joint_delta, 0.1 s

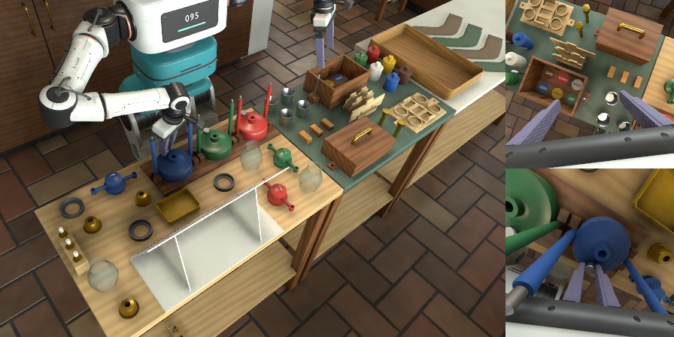R joints 83 50 -99 128 -92 88 59, 280 -196 56, -21 -8 -97, 34 -94 0, 22. L joints 110 96 -89 128 -92 101 -120, 345 443 229, 22 13 -97, 50 -87 0, 128. Torso joints 375. Base. Camera 1107 -633 1059, -45 47 -76, 63 77 10

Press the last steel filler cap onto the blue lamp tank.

R503501503502505504500490 B500500500
